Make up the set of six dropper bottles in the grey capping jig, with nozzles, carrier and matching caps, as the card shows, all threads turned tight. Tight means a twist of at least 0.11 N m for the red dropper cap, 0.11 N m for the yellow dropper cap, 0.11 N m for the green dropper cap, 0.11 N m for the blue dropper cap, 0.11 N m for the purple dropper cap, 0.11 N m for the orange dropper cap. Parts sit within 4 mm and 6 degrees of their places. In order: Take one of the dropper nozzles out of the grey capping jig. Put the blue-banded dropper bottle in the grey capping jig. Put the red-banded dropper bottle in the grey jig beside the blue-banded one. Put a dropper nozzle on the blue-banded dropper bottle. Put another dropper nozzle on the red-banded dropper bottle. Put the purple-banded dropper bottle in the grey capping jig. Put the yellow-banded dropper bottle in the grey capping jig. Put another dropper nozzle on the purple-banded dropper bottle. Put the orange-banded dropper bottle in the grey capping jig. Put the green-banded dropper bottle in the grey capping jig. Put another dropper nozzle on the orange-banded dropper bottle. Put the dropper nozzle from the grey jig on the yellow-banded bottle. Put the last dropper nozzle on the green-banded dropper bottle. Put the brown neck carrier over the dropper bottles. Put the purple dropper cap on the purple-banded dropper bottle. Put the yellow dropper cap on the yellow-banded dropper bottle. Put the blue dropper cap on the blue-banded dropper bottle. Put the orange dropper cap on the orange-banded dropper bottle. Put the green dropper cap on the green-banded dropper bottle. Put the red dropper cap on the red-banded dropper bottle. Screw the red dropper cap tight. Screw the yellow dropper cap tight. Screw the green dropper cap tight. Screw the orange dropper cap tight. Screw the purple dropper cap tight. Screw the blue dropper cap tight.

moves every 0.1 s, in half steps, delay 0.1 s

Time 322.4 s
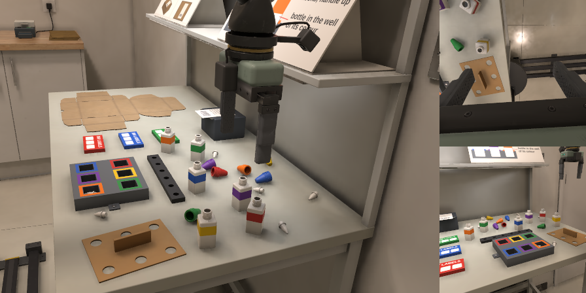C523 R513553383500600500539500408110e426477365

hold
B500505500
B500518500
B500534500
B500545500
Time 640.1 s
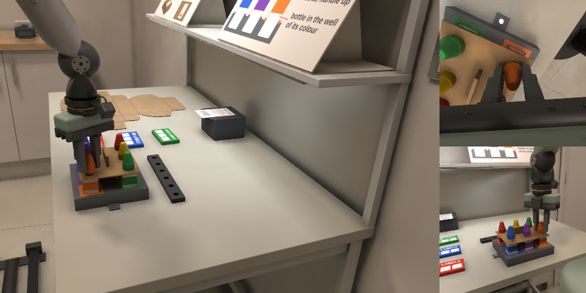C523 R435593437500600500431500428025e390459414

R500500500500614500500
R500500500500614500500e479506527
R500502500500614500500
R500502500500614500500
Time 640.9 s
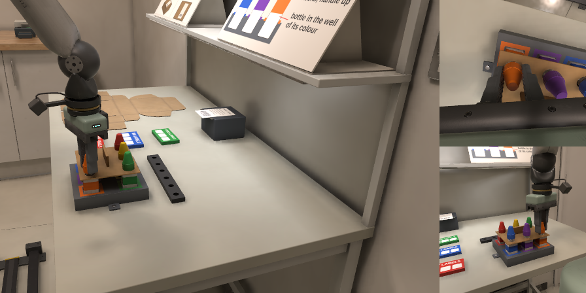C523 R435593437500600501443499582025e380463426

R500500500499540499500
hold
hold
hold
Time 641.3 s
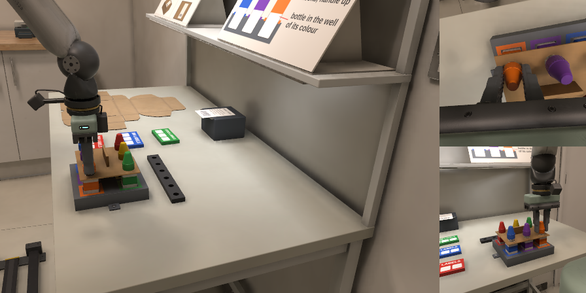C523 R435593437500600500469500595025e376466432

R500500500500500500512
hold
hold
hold
R500500500500472500500
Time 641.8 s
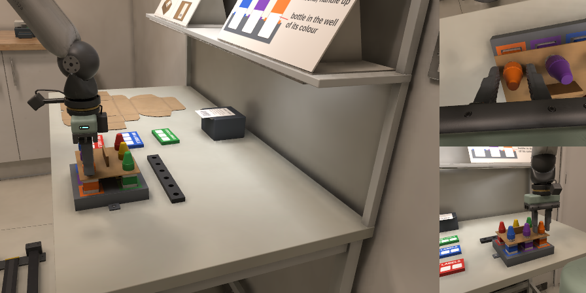C523 R435593437500600500469500595037e376466432

R500500500500426500500
R500500500500396500500
R500500500500386500500
R500500500500386500500
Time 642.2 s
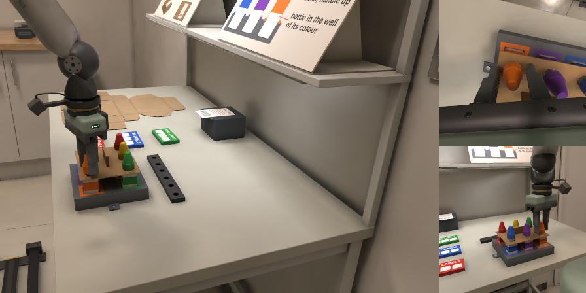C523 R435593437500600500436500577037e380463427

R500500500500386500500
R500498500500386500500
R500498500500386500500
R500500500500388500500
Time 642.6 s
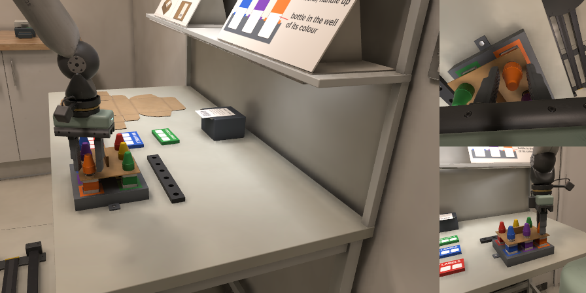C523 R435593437500600500401500488037e386460419

R500500500500388500500
R500500500500386500500
R500500500499386501500
R500500500499386501500
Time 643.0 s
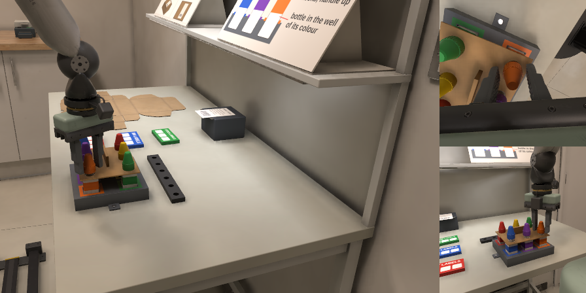C523 R435593437500600500437500422037e390459414

R500500500501386501500
R500500500501388501500e508498490
R500500500500386500500
R500500500500386500500
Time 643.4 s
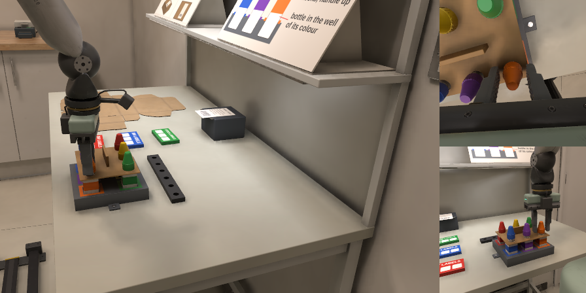C523 R435593437500600500531500405037e393459411

R501500499500386500500
R500500500500386500500
R500500500500386500500
R500500500500386500500
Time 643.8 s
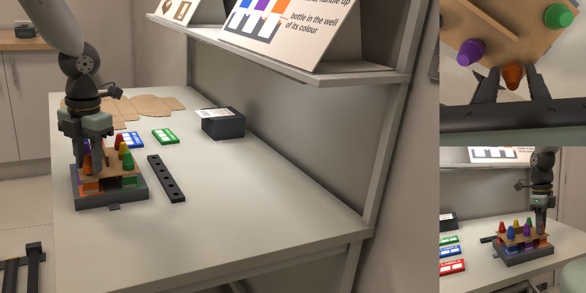C523 R435593437500600500594500465037e395458408

R500500500500386500500
R500500500500386500500
R500500500500386500500
R500500500500386500500
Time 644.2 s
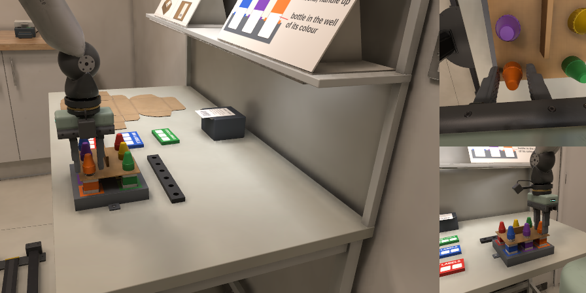C523 R435593437500600500586500550037e398458405

R500500500500386500500
R500500500500388500500
R500500500500386500500
R500500500500386500500e505500493
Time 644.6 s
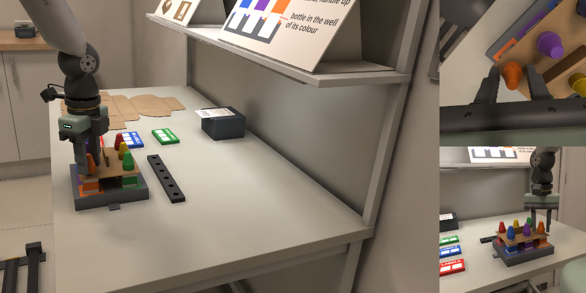C523 R435593437500600500516500599037e400458403

R500500500501386501500
R500500500501412501500
R501500499500460500500
hold
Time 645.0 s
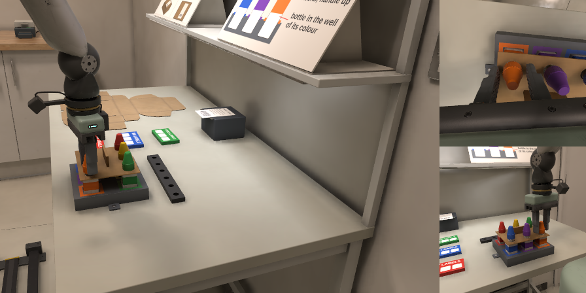C523 R435593437500600500440500580037e402458401

R499500501
hold
R500500500500500500485
hold
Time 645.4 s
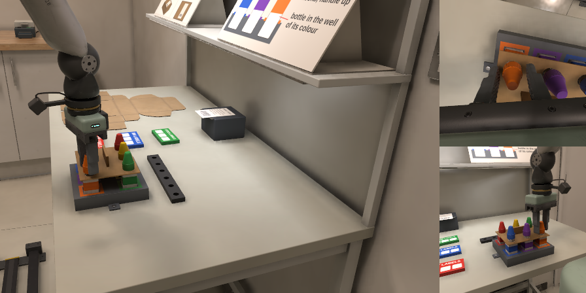C523 R435593437500600500437500578037e402458401

hold
R500500500500500500495
R500500500500526500500
R500500500500574500500
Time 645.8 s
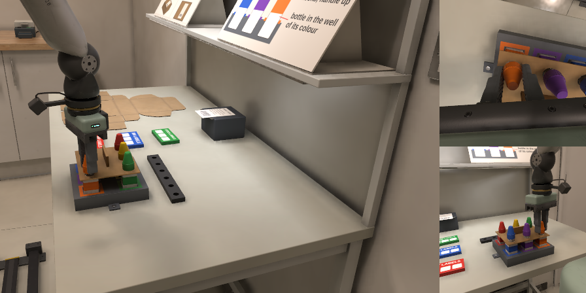C523 R435593437500600500439500579025e402458401

R500500500500606500500
R500500500500612500500
R500500500500614500500
R500500500500614500500
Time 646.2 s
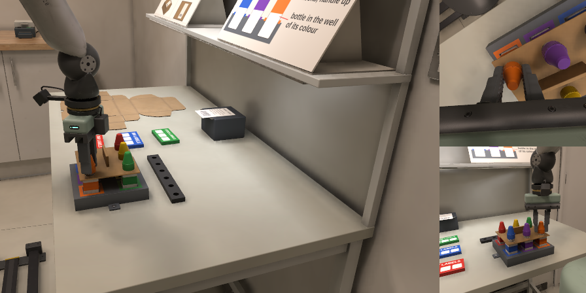C523 R435593437500600500513500599025e400458403

R500502500499614499500
R500502500500614500500
R500500500500614500500
R500500500500614500500e486500518
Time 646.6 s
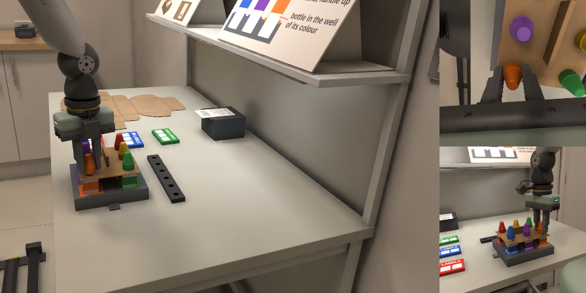C523 R435593437500600500579500561025e398458405

R500500500500614500500
R500502500500614500500
R500502500500614500500
R500500500500614500500
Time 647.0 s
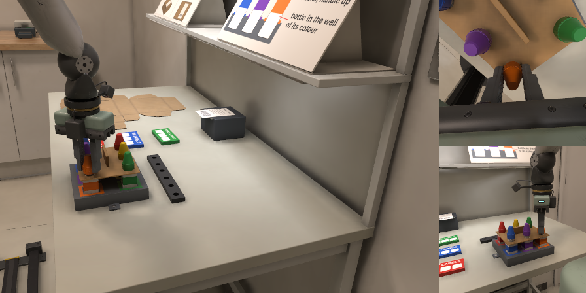C523 R435593437500600500594500467025e396458408

R500500500500614500500
R500500500500614500500
R500500500500614500500
R500502500500614500500
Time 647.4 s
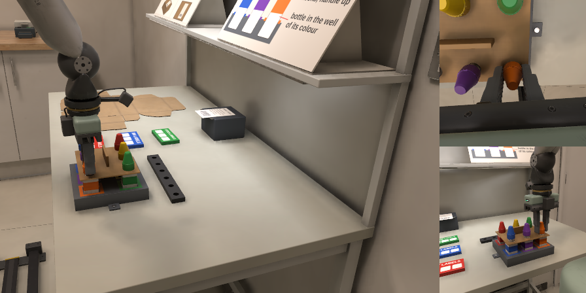C523 R435594437500600500534500406025e394459411

R500502500500614500500
R500500500500614500500e482504522
R500500500500614500500
R500502500500614500500
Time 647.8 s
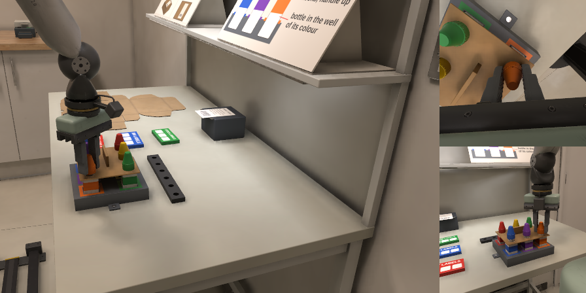C523 R435594437500600500449500414025e391459415

R500502500500614500500
R500500500500614500500
R500500500500614500500
R500502500500614500500
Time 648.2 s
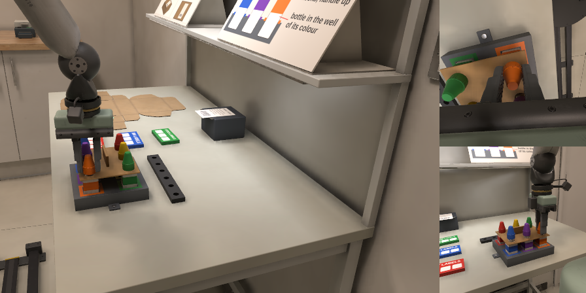C523 R435594437500600500401500486025e387460419

R500502500500614500500e471514537
R500500500500612500500
R500500500499612499500
R500502500500614500500
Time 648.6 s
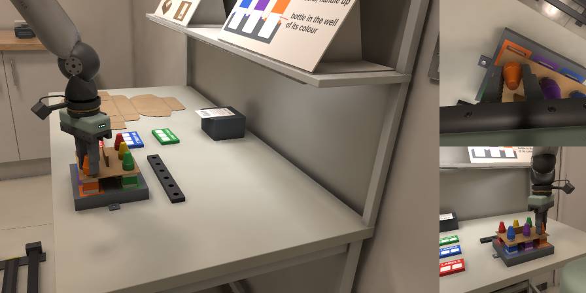C523 R435594437500600500426500567025e381463427

R500502500500588500500
R500500500500540500500
hold
R500500500500500500500
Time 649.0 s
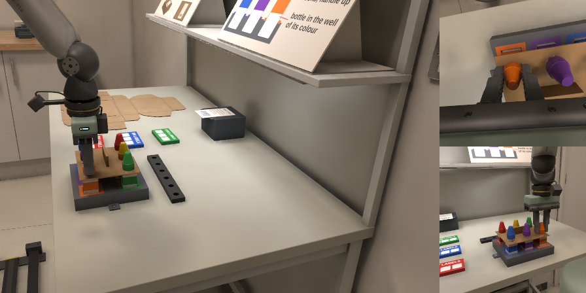C523 R435594437500600500469500595025e376467434

hold
hold
R500500500500500500512
hold
hold
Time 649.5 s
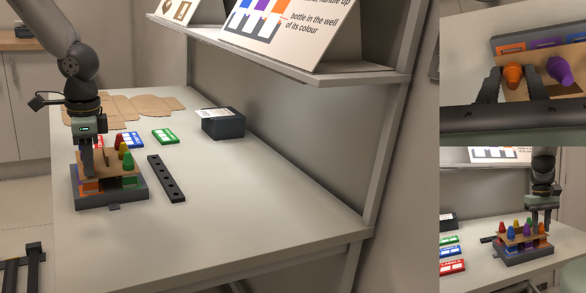C523 R435594437500600500469500595037e376467434

hold
R500500500500474500500
R500500500500428500500
R500500500500398500500
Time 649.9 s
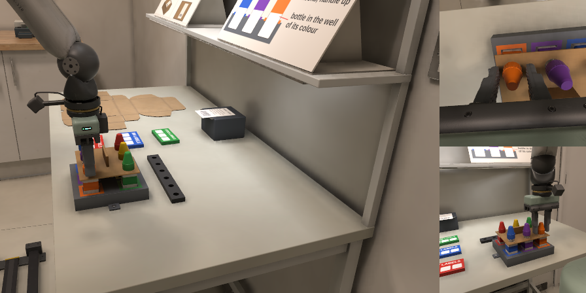C523 R435594437500600500454500589037e376466433

R500500500500390500500
R500500500500390500500
R500500500500388500500
R500500500500388500500
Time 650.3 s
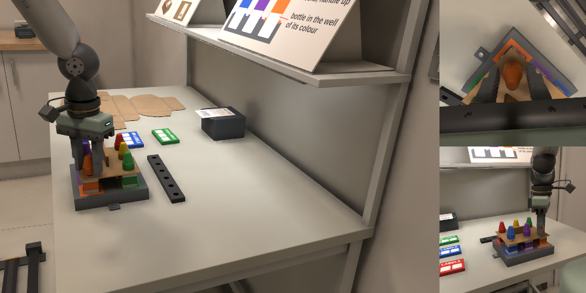C523 R435594437500600500403500524037e383462424

R500498500500388500500
R501500499500390500500
R500500500500390500500
R500500500500388500500
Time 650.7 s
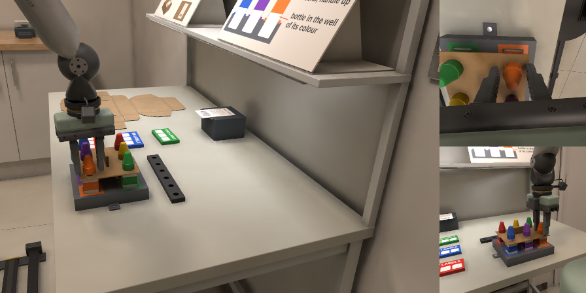C523 R435594437500600500419500441037e388460418

R500500500500388500500
R500500500499390501500
R500500500499390501500
R500500500500390500500
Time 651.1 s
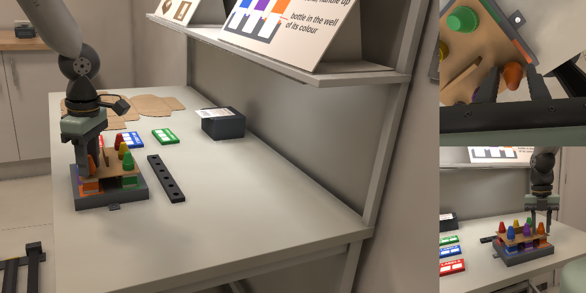C523 R435594437500600500493500400037e392459413

R500500500500390500500
R500500500500388500500e508498490
R500500500500388500500
R499500499500388500500
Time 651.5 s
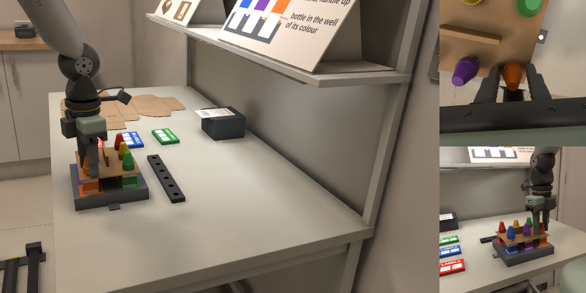C523 R435594437500600500571500430037e395459410

R500500500500390500500
R500500500500390500500
R500500500500388500500
R500500500500388500500
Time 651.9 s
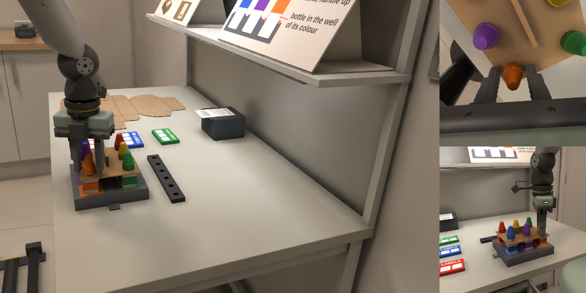C523 R435594437500600500600500509037e397458407

R501500501500388500500
R501500501500388500500
R500500500500390500500
R500500500500390500500e505500493
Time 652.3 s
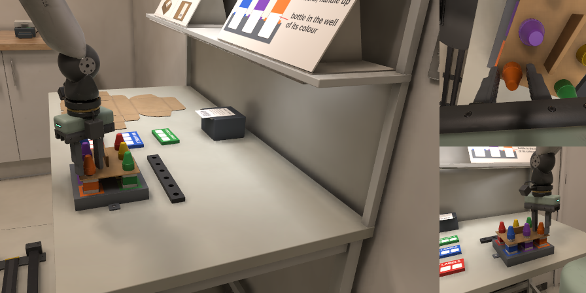C523 R435594437500600500557500582037e400458405

R500500500500388500500
R500500500500414500500
R501500499500462500500
hold
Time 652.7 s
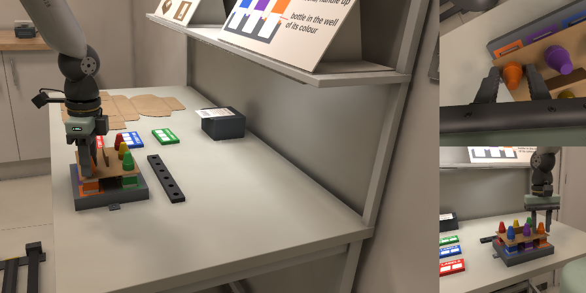C523 R435594437500600500491500600037e401458403

R499500501500500500500
hold
R500500500500500500483
hold
hold
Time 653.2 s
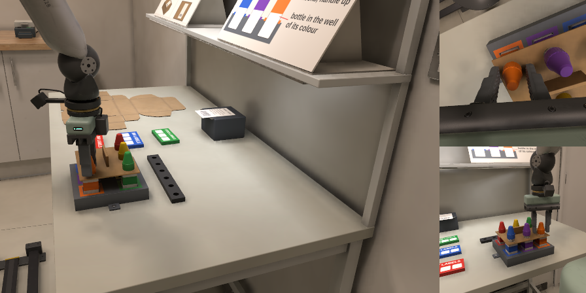C523 R435594437500600500489500599025e401458403

hold
R500500500500526500493
R500500500500574500500
R500500500500604500504
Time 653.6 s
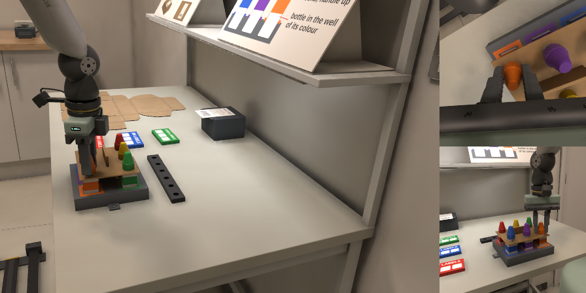C523 R435594437500600500506500600025e401458403

R500500500500612500500
R500500500500612500500
R500500500500612500500
R500500500500612500500
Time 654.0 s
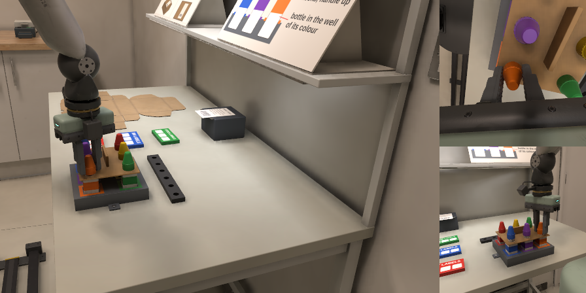C523 R435594437500600500580500560025e399458405

R500500500500614500500
R500500500500614500500
R500500500500612500500e486502518
R500500500500612500500
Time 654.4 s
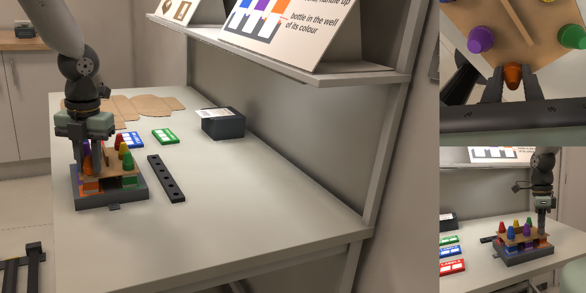C523 R435594437500600500597500477025e397458407

R500500500500614500500
R500502500500614500500
R500502500500612500500
R500500500500612500500
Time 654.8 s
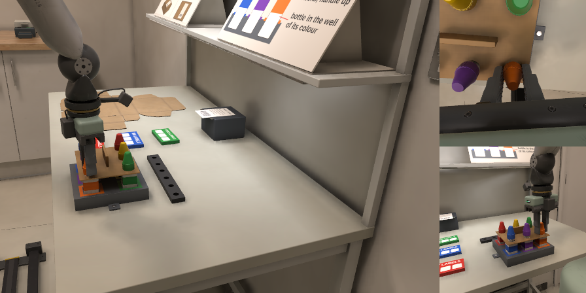C523 R435594437500600499544499410025e394459411

R500500500501614501500
R500500500500614500500
R500500500500612500500e482504522
R500500500500612500500
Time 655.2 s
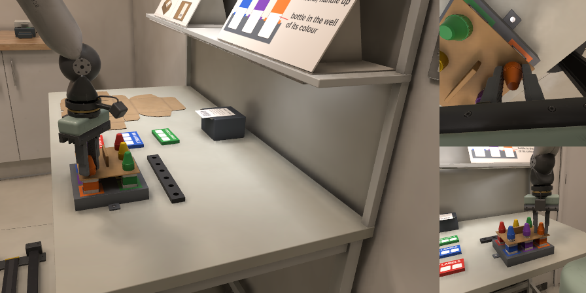C523 R435594437499600500459499409025e392459414

R500500500500612500500
R500500500500614500500
R500502500499614499500
R500502500499612499500
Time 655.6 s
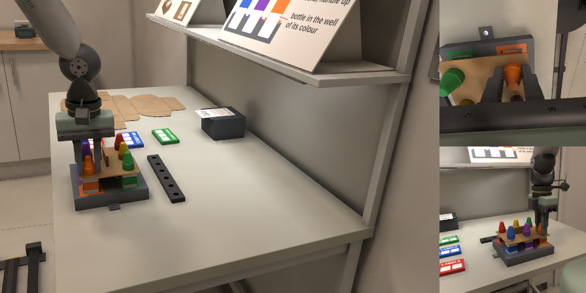C523 R435594437499600500404499473025e388461419

R500500500500612500500
R500500500500604500500e471512534
R500500500499590499500
R500500500499580499500
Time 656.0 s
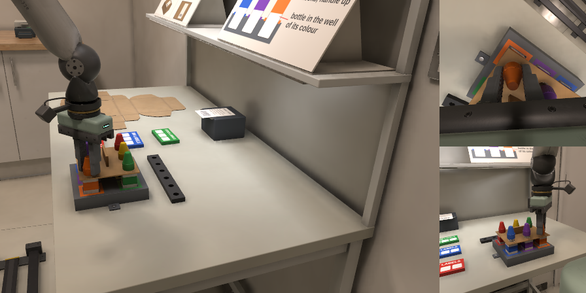C523 R435594437500600500415499552025e383463426

R500502500500578500500
R500502500500564500500
R500500500500540500500
R500500500500522500500
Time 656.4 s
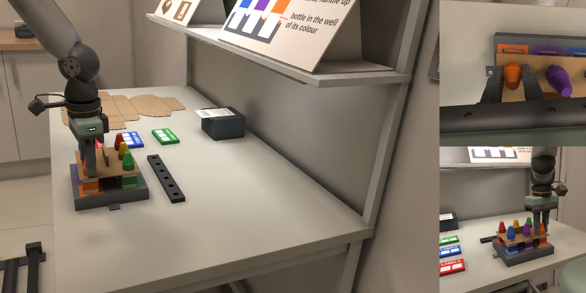C523 R435595437500600500452500588025e378466432

R500500500500512500500
R500500500500508500500
hold
hold
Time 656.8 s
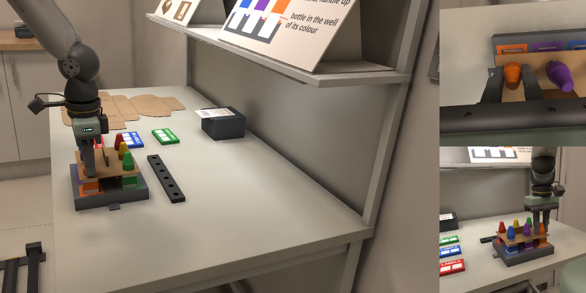C523 R435594437500600500459500591025e377466433

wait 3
R500500500500502500512
hold
hold
R500500500500500500500
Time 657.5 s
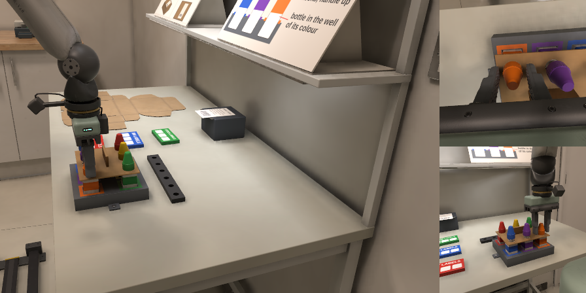C523 R435594437500600500459500591037e377467433

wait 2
R500488500500452500500
R500474500500402500500
R500470500500388500500
R500470500500388500500
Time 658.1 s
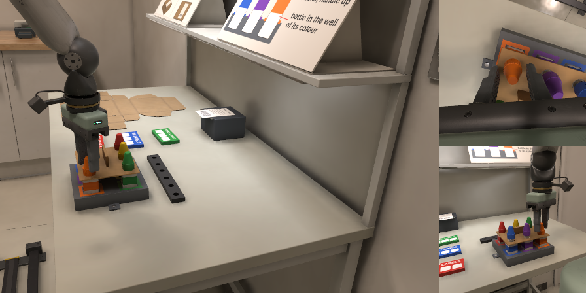C523 R435591437500600501422500562037e378463427

R500470500500388500500
R500472500500388500500
R498474504500390500500
R497476506500388500500
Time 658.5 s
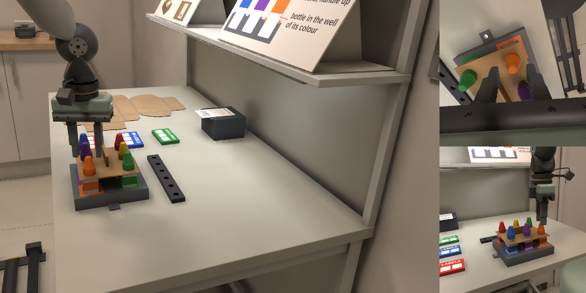C523 R435585437500600500400500490037e382457412

R495484510500388500500
R494490517500390500500
R492496521500388500500
R490500522500388500500
